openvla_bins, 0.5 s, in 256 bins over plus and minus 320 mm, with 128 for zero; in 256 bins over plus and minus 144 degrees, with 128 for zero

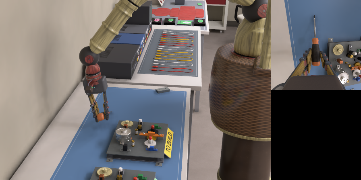R -145 112 1691, 15 90 40, 98 -8 -20, 29. Base. Camera 847, 0 -91 -41

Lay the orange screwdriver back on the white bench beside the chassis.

128 138 130 127 129 127 39 128 128 128
